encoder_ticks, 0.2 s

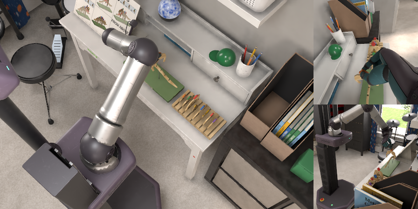R joints -7 59 45 92 91 -93 25, 574 158 243, 70 -14 -70, -23 -97 -3, 0, tips 16 39 124, 17 53 125, 6 45 63, -10 43 56, -22 41 51. Torso joints 745. Base. Camera -90 -402 1509, 33 29 -90, 64 -77 -1
1964,2722,2561,3093,3080,985,2334,0,16,39,124,17,53,125,6,45,63,-10,43,56,-22,41,51,745,0,0,2048

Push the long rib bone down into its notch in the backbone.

1870,2796,2547,2976,3081,950,2325,0,18,49,120,18,43,121,6,45,63,-10,43,56,-21,41,51,745,0,0,2048
